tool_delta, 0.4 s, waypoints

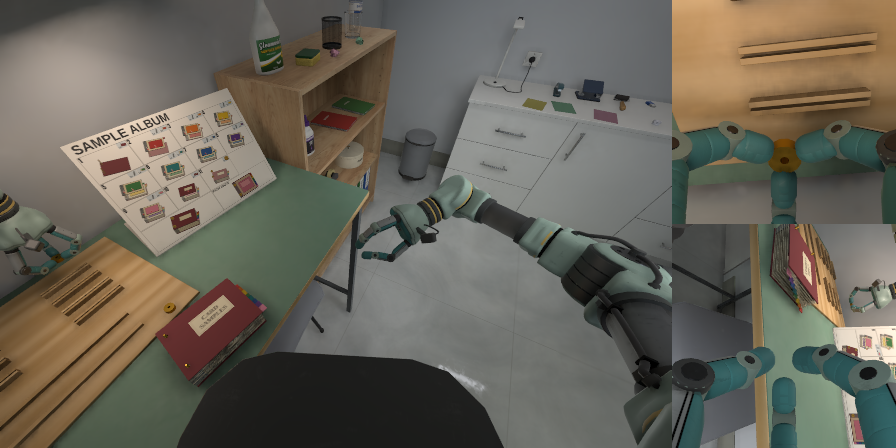R 62 465 366, -88 33 -34, -47 -50 73, 16, tips 0 -16 146, 14 8 147, -14 8 146. L -639 505 359, 0 100 0, -6 0 -100, 17, tips 0 17 131, 14 -8 131, -14 -8 131. Base. Camera 560, 0 73 68, 100 0 0

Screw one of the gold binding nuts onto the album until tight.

R501500500500500500501t500500500i500500500m500500500 L567550443500500500485t500498499i496502498m504502498 B500500500
